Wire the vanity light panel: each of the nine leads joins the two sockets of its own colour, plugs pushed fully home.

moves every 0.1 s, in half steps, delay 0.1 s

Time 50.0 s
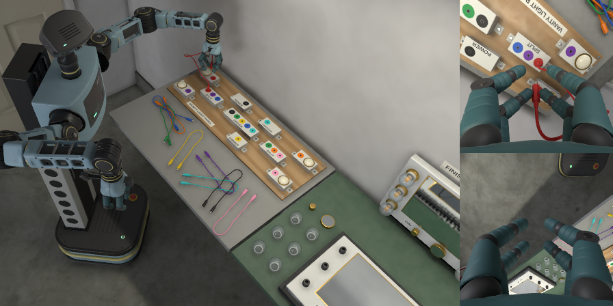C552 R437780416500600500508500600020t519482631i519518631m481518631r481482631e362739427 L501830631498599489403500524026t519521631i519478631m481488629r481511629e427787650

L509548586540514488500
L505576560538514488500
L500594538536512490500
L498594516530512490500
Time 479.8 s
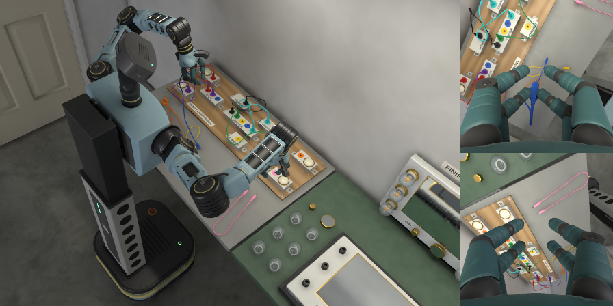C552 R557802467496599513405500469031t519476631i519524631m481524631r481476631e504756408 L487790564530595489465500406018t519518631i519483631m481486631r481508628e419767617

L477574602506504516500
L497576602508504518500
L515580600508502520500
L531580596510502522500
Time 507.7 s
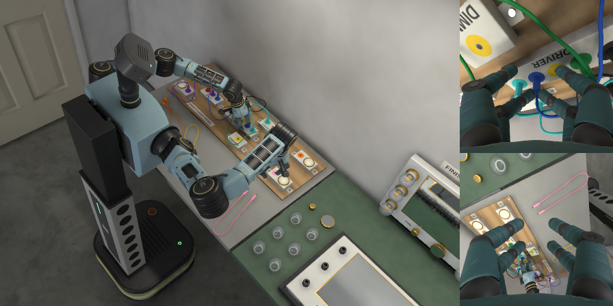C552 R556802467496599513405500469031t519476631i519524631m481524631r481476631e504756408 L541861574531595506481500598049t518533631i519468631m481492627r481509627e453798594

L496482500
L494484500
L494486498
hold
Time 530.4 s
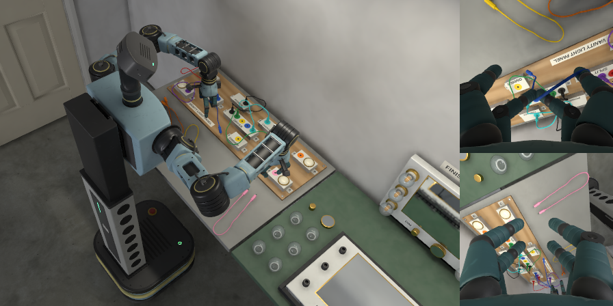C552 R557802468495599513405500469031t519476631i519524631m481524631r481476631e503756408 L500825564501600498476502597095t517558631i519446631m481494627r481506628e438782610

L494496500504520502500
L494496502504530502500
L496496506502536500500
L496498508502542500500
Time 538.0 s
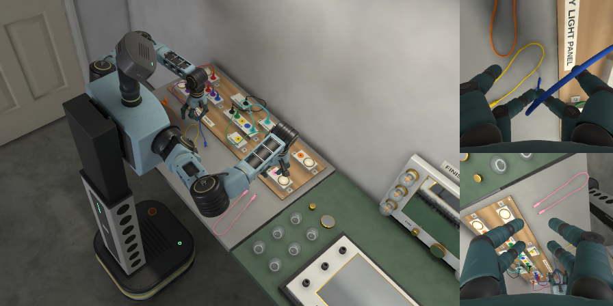C552 R557802467496599513405500469031t519476631i519524631m481524631r481476631e504755408 L486853573500600500585500553092t519554631i519446631m481494627r481506628e425795616

L457558544
L462550538
L468540530
L476532524
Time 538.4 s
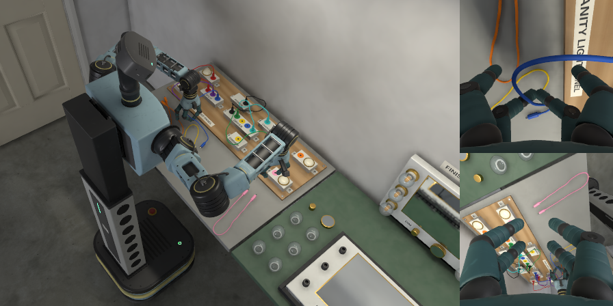C552 R557802467496599513405500469031t519476631i519524631m481524631r481476631e504755408 L479864581500600500585500553092t519554631i519446631m481494627r481506628e413799619

L482522518
L488514512
Le496494502
hold
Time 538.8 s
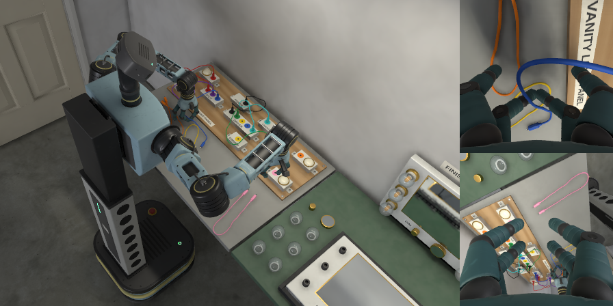C552 R557802467496599513405500469031t519476631i519524631m481524631r481476631e504755408 L477867584500600500585500553092t519554631i519446631m481494627r481506628e410799619

hold
hold
L492500494t500494500i500505500m500490502r500510502
L482500488500498498500t500488500i500512500m500475504r500525504
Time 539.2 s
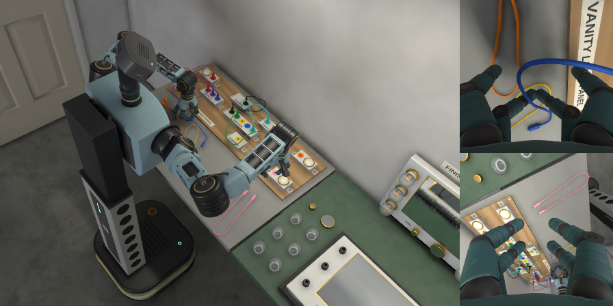C552 R557802467496599513405500469031t519476631i519524631m481524631r481476631e504755408 L476867584500600500585500553090t519553631i519447631m481494627r481507628e410799619

L468498478500496498500t500488500
L454498467500494500500t500488500i500511500
L437496453500492500500t500488500i500511500
L431494447500490500500t500490500i500512500
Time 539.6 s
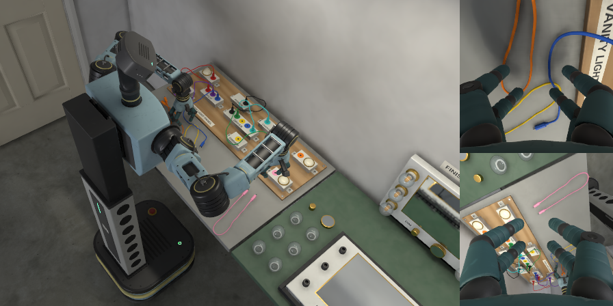C552 R557802467496599513405500469031t519476631i519524631m481524631r481476631e504755408 L471867580500600500584500555065t519540631i519458631m481471631r481529631e408799620

L456478463500482500500t500497500i500506500m500506499r500494499
L490458484500476502500t500489498i500519497m500520495r500480495
L516432500500470502500t500498500i500503500m500498500r500502500
L522412502502470504500
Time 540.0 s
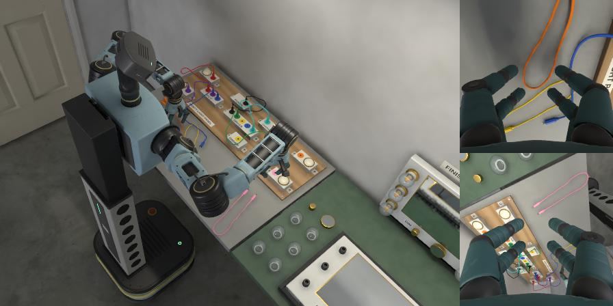C552 R557801467496599513405500469031t519476631i519524631m481524631r481476631e504755408 L465863574500600501577499563041t519529631i519472631m481480629r481520630e404799620

L518404500502472504500m500488502
L512406496502474504500
L508426496502480502500e526466500
L504448498502486502500r500501500
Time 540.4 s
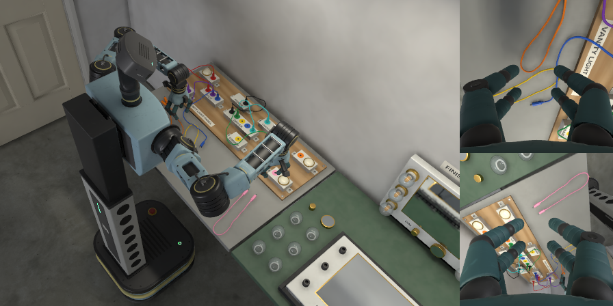C552 R557802467496599513405500469031t519476631i519524631m481524631r481476631e504755408 L468845574498600502564500577045t519531631i519469631m481469631r481531631e410792620

L502472500
hold
L498496500
hold
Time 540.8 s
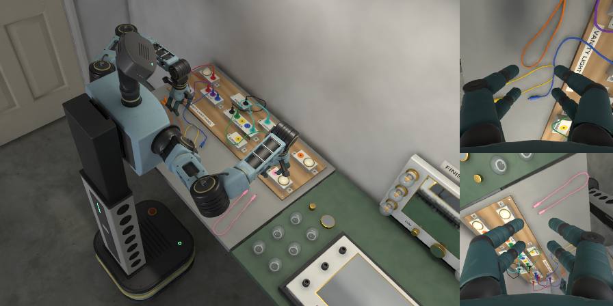C552 R557802467496599513405500469031t519476631i519524631m481524631r481476631e504755408 L469842574497600503562500578045t519531631i519469631m481469631r481531631e411790620

hold
L498494498500496500500t500488500i500512500m500512500r500488500
L502488496500492502500
L506486490502482504500t500491500i500509500m500509500r500491500
L510486484504474508500t500491497i500514496m500514496r500486496
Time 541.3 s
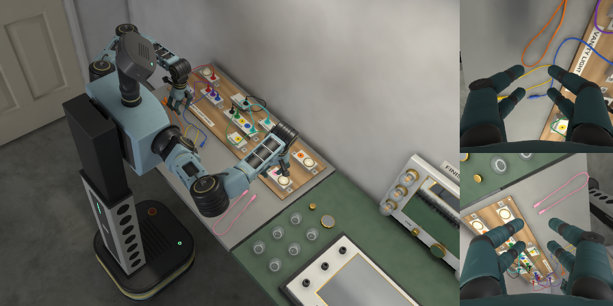C552 R557802467496599513405500469031t519476631i519524631m481524631r481476631e504755408 L469841573497600502560500580027t519521631i519478631m481478631r481522631e412790620

L512490480506466510500t500498500i500503500m500503500r500497500
L516492478506462512500t500491497i500514495m500513495r500486495
L518492476506458512500t500502501i500498501m500498501r500502501
L518492474506458512500t500502501i500497501r500503501
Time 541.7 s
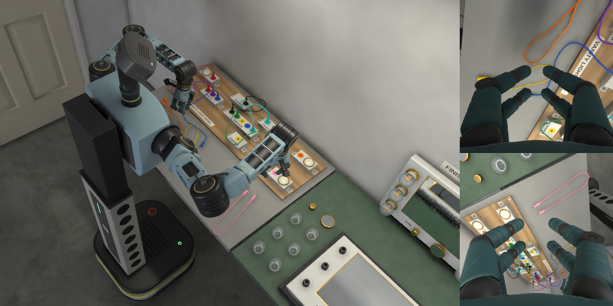C552 R557802467496599513405500469031t519476631i519524631m481524631r481476631e504755408 L472839570490599504542500591010t519514630i519488629m481487629r481513629e419789619

L518494476504458512500e552482479
L520496476504458512500e546474481
L522496480502458514500m500498501e542476482
L522496480502458514500
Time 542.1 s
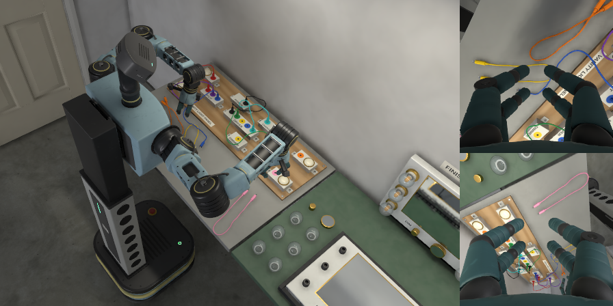C552 R557802467496599513405500469031t519476631i519524631m481524631r481476631e504756408 L475838566481598504518500598018t519518631i519483631m481483630r481517631e428787615

L524500482500460516500
L526502484500460516500i500499500
L528504486498462518500e536496478
L528504486498462518500e536484478
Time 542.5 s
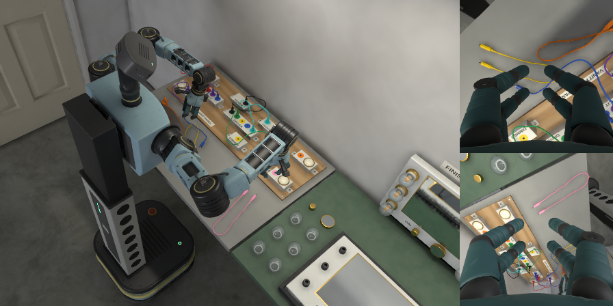C552 R557802467496599513405500469031t519476631i519524631m481524631r481476631e504755408 L481838562469595497491500600019t519518631i519482631m481482631r481518631e437786611

L530504488496462520500e532488478
L530506490496460520500e532504476
L532508492494462520500e530512476
L532510494492462520500e526516478
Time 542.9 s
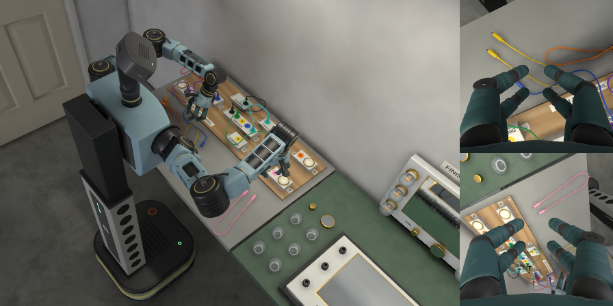C552 R557802467496599513405500469031t519476631i519524631m481524631r481476631e504755408 L486839560459590487468500595019t519518631i519482631m481482631r481518631e443785606

L532512496490462520500
L532510496490462520500
L530512496488464520500
L528514496486464518500
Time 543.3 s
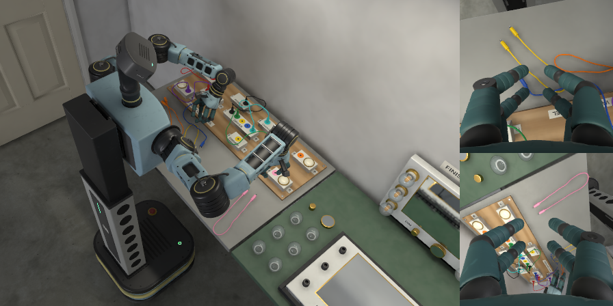C552 R557802467496599513405500469031t519476631i519524631m481524631r481476631e504756408 L492841559453583472448499585020t519518631i519482631m481482631r481518631e447789602

L526518498484464518500
L522522498484464518500
L520526500482464518500
L516528502482466518500
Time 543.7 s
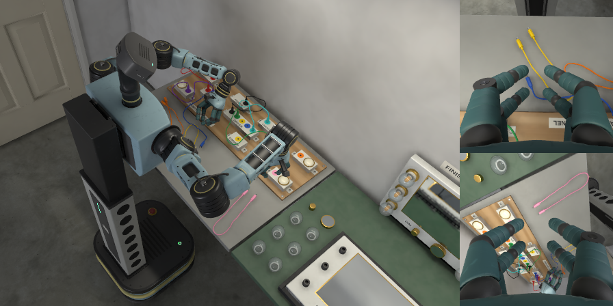C552 R557802467496599513405500469031t519476631i519524631m481524631r481476631e504756408 L496844558451575456433500574020t519518631i519482631m481482631r481518631e449793600

L512532502480466518500
L508536504478468518500
L504540504476468516500
L502542506474468516500
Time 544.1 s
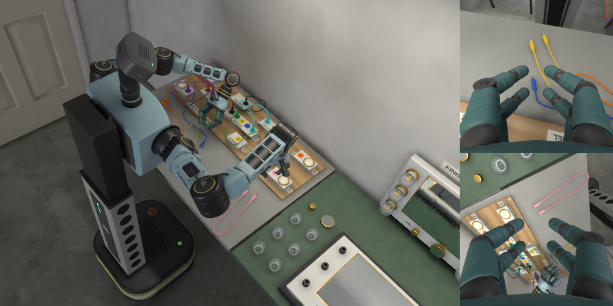C552 R557802467496599513405500469031t519476631i519524631m481524631r481476631e504756408 L499850558455561435418500557020t519518631i519482631m481482631r481518631e449802598

L500542506474470514500e494538488
L498540506476472512500
L498536506480476510500
L496530504482480508500
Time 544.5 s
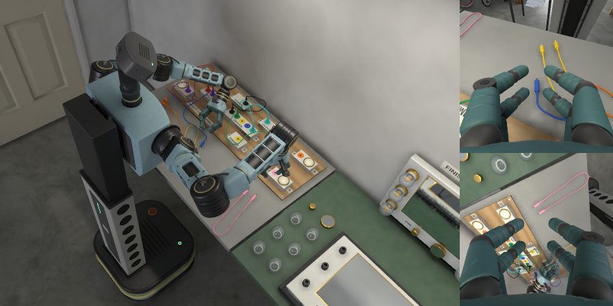C552 R557802467496599513405500469031t519476631i519524631m481524631r481476631e504755408 L500856559462548421410500544020t519518631i519482631m481482631r481518631e448807596

L498520504488486506500
L498512502492492502500
L498506500496496500500
L496502500498498500500
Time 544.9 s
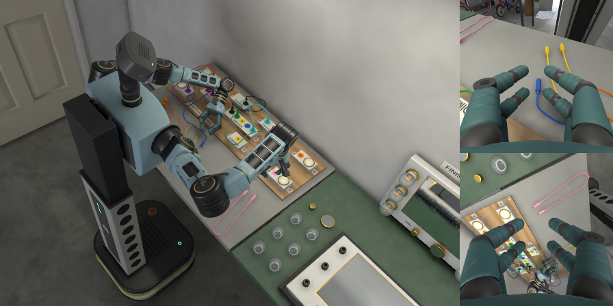C552 R557802467496599513405500469031t519476631i519524631m481524631r481476631e504755408 L500860559467541415407500536020t519518631i519482631m481482631r481518631e447811595

hold
L496498500
hold
L496500498t500501500i500499500m500499500r500502500
L494506492
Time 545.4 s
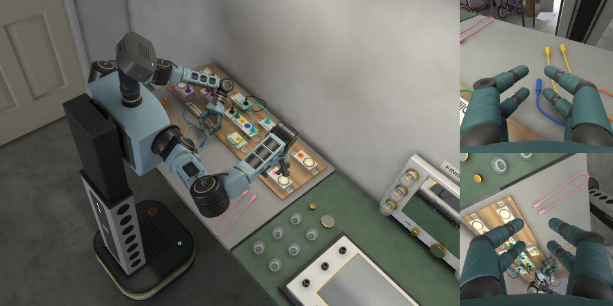C552 R557802467496599513405500469031t519476631i519524631m481524631r481476631e504755408 L500860559467541415407500536020t519518631i519482631m481482631r481518631e446812595

L488516486500502500500t500501500r500501500
L484526478500504500500
L482534472500504500500
L482538472500504500500
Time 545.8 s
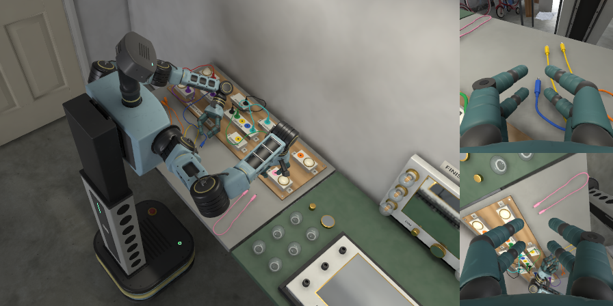C552 R557802467496599513405500469031t519476631i519524631m481524631r481476631e504755408 L498864556466541415407500537021t519519631i519481631m481481631r481519631e446814594

L484538476
L488532484
L492522492
hold
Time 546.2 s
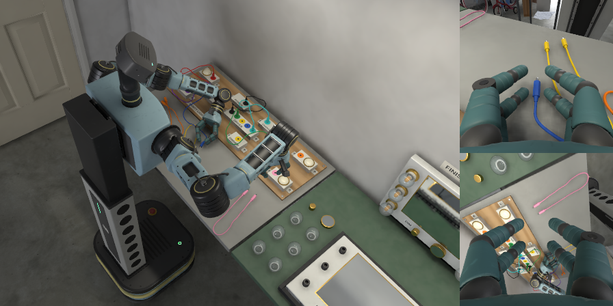C552 R557802467496599513405500469031t519476631i519524631m481524631r481476631e504755408 L496869553465540416408499538021t519519631i519481631m481481631r481519631e445816592

L496504498
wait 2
L498498500
hold
L498496500m500499500
hold
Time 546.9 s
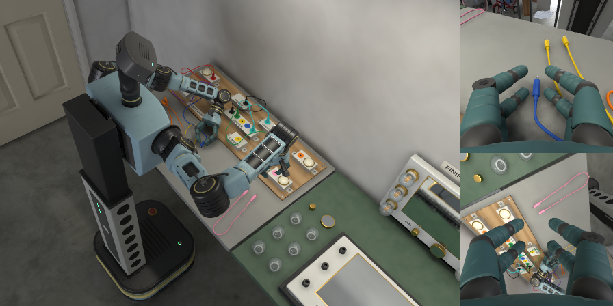C552 R557802467496599513405500469031t519476631i519524631m481524631r481476631e504755408 L496870552465540416408499538021t519519631i519481631m481481631r481519631e446817591

hold
hold
Lm500508500r500492500
Lm500517494r500483494
Lm500518493r500483493
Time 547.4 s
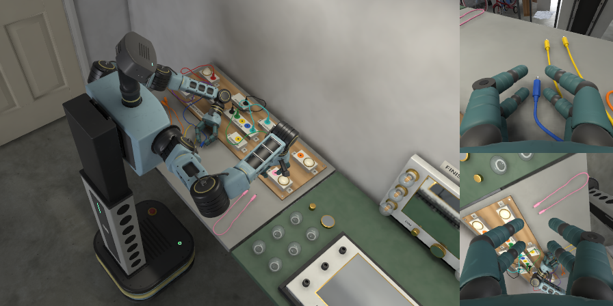C552 R557802467496599513405500469031t519476631i519524631m481524631r481476631e504755408 L496870552465540416408499538021t519519631i519481631m481484631r481516631e446817592

Lm500517492r500483492
Lm500517492r500483492
Lm500517492r500483492
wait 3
Lm500512494r500492495
Lm500510494r500495496
Lm500509495r500498497
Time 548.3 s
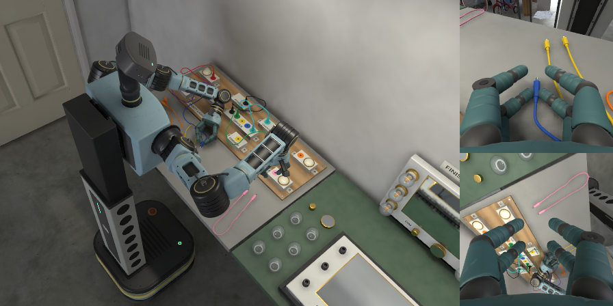C552 R557802467496599513405500469031t519476631i519524631m481524631r481476631e504755408 L496870552465540416408499538021t519519631i519481631m481489629r481511629e446817592

Lm500506496r500499497
Lm500503497
Lm500500499
hold
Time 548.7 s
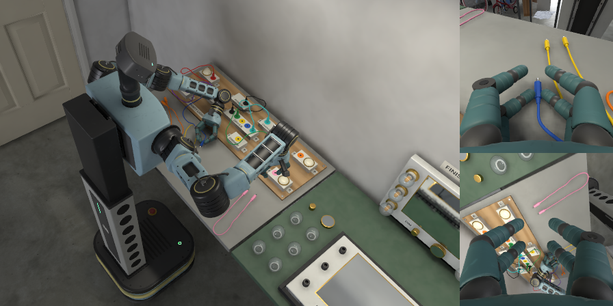C552 R557802467496599513405500469031t519476631i519524631m481524631r481476631e504755408 L496870552465540416408499538021t519519631i519481631m481491627r481515628e446817592

hold
Lm500496504r500498503
Lm500498503r500495502
Lm500499503r500493501
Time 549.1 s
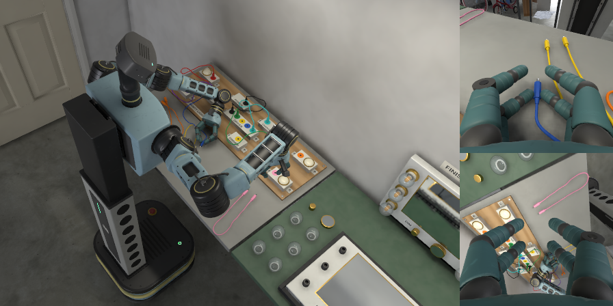C552 R557802467496599513405500469031t519476631i519524631m481524631r481476631e504755408 L496870552465540416408499538021t519519631i519481631m481489628r481514627e446817592

Lm500500501r500495501
Lm500501500r500498501
Lm500503498r500501500
Lm500505496r500504499
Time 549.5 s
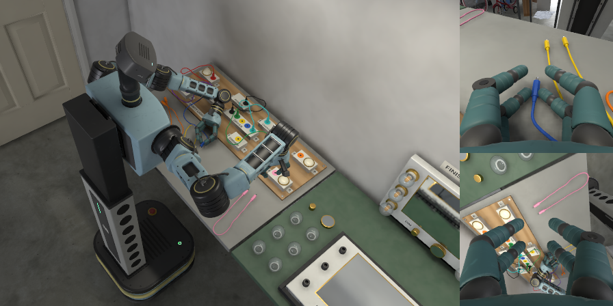C552 R557802467496599513405500469031t519476631i519524631m481524631r481476631e504755408 L496870552465540416408499538021t519519631i519481631m481486631r481510630e446817592

L496502500r500507498
L496504500m500504496r500507498
L496504500m500503497r500507498
Lm500501499r500500499
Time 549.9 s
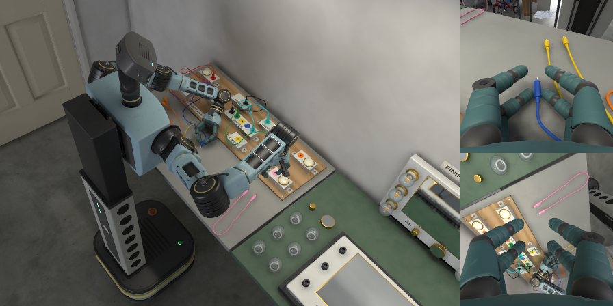C552 R557802467496599513405500469031t519476631i519524631m481524631r481476631e504755408 L496870552465540416408499538021t519519631i519481631m481490628r481516629e446817591

Lm500498502r500496500
Lr500494501
Lr500492502
Lm500498502r500492502
